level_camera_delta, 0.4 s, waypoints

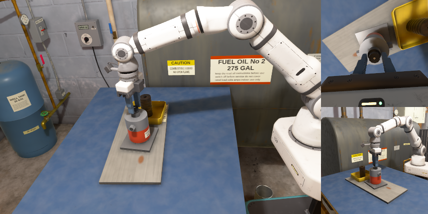R -144 509 785, 0 100 0, 44 0 90, 36. Camera 679, -5 55 83, 100 9 0

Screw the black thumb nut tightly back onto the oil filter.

R500500500500500500464
